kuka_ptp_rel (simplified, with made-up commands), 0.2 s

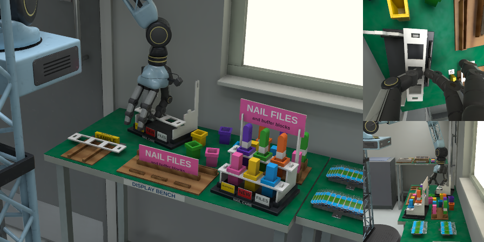R joints -28 67 -35 106 -110 -35 -44, 656 6 864, -4 1 -100, -98 18 4, 0, tips 0 -13 175, 30 94 177, 0 10 177, -30 95 176. Torso joints 717. Camera -756 -957 1605, 78 48 -41, 53 -85 2

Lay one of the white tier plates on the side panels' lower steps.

PTP_REL {A1 0.32, A2 0.76, A3 0.49, A4 -0.50, A5 0.53, A6 0.37, A7 -0.31}
